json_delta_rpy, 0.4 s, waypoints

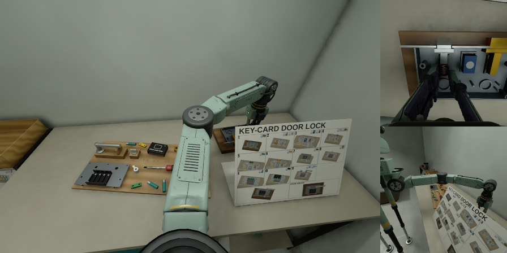R 770 -378 822, 0 0 -100, -10 100 0, 18. Base. Camera 240 -9 1348, 74 -8 -66, -10 -99 0

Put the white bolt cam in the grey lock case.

{"arm": {"position": {"x": -6.0, "y": 23.3, "z": 49.1}, "rotation": {"roll": 0.0, "pitch": 0.4, "yaw": 7.0}}, "base": {"forward": 0.0, "left": 0.2, "turn_left": 0.0}}
